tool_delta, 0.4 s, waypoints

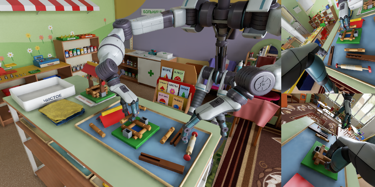R -52 478 717, 2 100 -2, 76 -3 -65, 17, tips 21 40 152, 30 76 154, 6 77 154. L 239 420 502, 0 100 -1, 99 0 14, 119, tips 21 20 148, 30 -134 152, 6 -137 151. Camera 563, 0 44 90, 100 -1 0

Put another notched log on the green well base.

R496504505500500494485t501514496i500490497m500496498 L500500500t500500500i500495497m500500500
